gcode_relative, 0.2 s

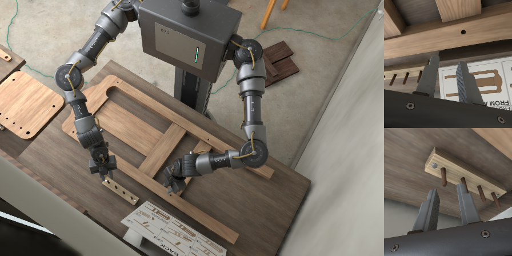R 642 -95 95, 27 21 -94, -62 78 0, 26. L 568 175 126, 29 -20 -94, 58 81 1, 26. Base. Camera 881 326 1551, -40 -12 -91, -43 90 7

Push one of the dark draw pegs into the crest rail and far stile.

T1 G91 G1 X5.4 Y0.2 Z-20.7
